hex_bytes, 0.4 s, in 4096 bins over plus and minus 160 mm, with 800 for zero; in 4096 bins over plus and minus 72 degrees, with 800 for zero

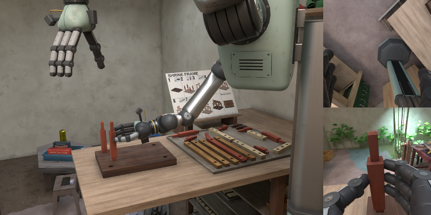R -198 405 1143, -94 14 -33, -33 -2 94, 19, tips 0 -19 144, 23 17 147, 0 17 147, -23 17 147. L -201 74 750, 0 100 0, 44 0 90, 126, tips 0 76 145, 23 -74 147, 0 -74 147, -23 -74 147. Base. Camera 559, -1 24 97, 100 3 0

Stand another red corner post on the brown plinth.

7607F38D3800800800F81800800800800800800800800800800800800800800800800800800000800800800800800800800800800800800800800800800
